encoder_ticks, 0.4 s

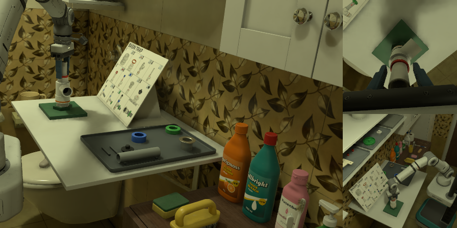R joints -64 38 78 0 64 94, 338 563 159, 0 1 -100, -51 -86 -1, 56. Torso joints 549. Base. Camera 159 -966 525, 38 87 -31, 93 -37 9
1324,2478,2932,2051,2775,3121,56,549,0,0,2048

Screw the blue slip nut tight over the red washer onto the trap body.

1326,2443,2869,2051,2872,3120,70,549,0,0,2048
